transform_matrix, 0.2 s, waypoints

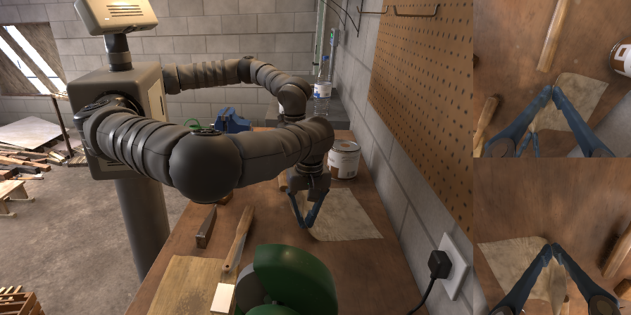R 503 -263 55, 3 5 -100, -100 -1 -3, 1. L 523 -59 92, 6 -4 -100, 100 7 6, 1. Camera 307 -878 562, 3 89 -45, 100 -5 -4
right matrix: 0.013 -1.000 0.028 0.503 -0.998 -0.012 0.054 -0.263 -0.054 -0.029 -0.998 0.055; gripper: 0.001
left matrix: -0.064 0.996 0.059 0.523 0.997 0.066 -0.045 -0.059 -0.049 0.056 -0.997 0.092; gripper: 0.001

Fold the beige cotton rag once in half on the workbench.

right matrix: 0.025 -0.998 0.049 0.526 -0.998 -0.023 0.054 -0.267 -0.053 -0.051 -0.997 0.088; gripper: 0.000
left matrix: -0.026 0.998 0.057 0.525 0.998 0.029 -0.047 -0.054 -0.049 0.056 -0.997 0.092; gripper: 0.002
